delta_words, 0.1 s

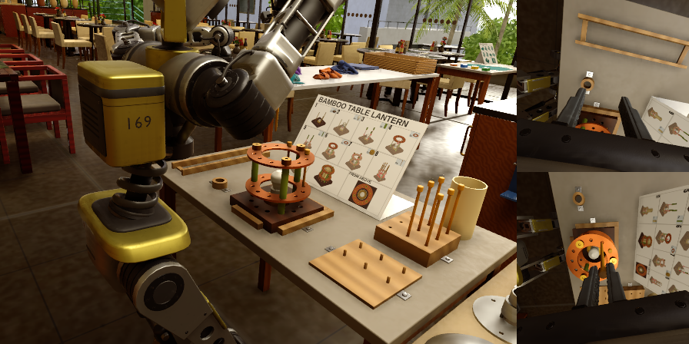R 72 157 1094, 2 100 1, 66 -2 75, 12. L -101 295 1238, 1 100 0, 79 -1 62, 51. Base. Camera 1297, 3 38 92, 100 -7 0

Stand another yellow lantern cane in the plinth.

R right 2 down 12 near 1 close 12 L right 0 B500500500
